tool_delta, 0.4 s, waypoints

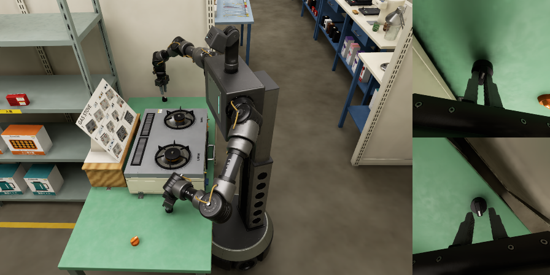R -362 1195 1930, 0 100 0, 54 0 84, 28. L -232 1222 903, -33 93 14, -35 1 -94, 12. Base. Camera 2120, -2 65 76, 100 4 0

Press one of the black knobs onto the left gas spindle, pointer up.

R500501500501500499500 L525514459507487452488 B500500500
